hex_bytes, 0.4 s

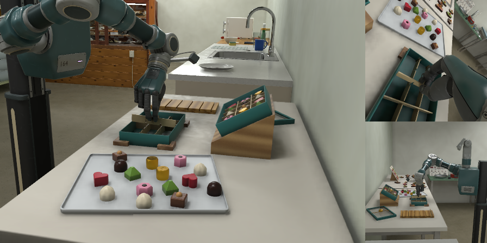R -77 290 1015, -6 100 1, -26 -1 -97, 0, tips 15 38 124, 24 52 126, 7 54 125, -10 41 62, -21 40 57. Base. Camera 352, 1 29 96, 100 -3 0

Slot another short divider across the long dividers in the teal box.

7EA80784780B8AB800FFF800800800800800800800800800800800800800800800800800800
